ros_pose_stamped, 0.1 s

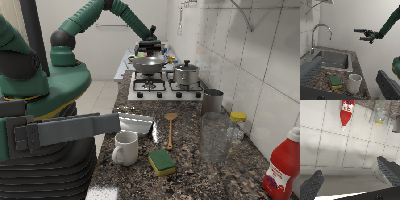R 349 -509 331, 92 39 -8, -39 82 -42, 110. L 464 135 318, -8 -99 -7, -99 8 -6, 110. Base. Camera 411 -796 496, 6 91 -41, 100 -6 1
right_pose: {position: {x: 0.3493, y: -0.5092, z: 0.3305}, orientation: {x: -0.299, y: 0.670, z: -0.010, w: 0.679}}
right_gripper: {position: 0.1100}
left_pose: {position: {x: 0.4640, y: 0.1355, z: 0.3177}, orientation: {x: 0.481, y: -0.552, z: 0.475, w: 0.487}}
left_gripper: {position: 0.1100}
base: {forward: 0.0000, left: 0.0000, turn_left: 0.000}

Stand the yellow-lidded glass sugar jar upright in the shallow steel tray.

right_pose: {position: {x: 0.3472, y: -0.5073, z: 0.3320}, orientation: {x: -0.300, y: 0.669, z: -0.011, w: 0.680}}
left_pose: {position: {x: 0.4619, y: 0.1375, z: 0.3184}, orientation: {x: 0.480, y: -0.552, z: 0.477, w: 0.487}}
base: {forward: 0.0221, left: -0.0194, turn_left: -0.010}
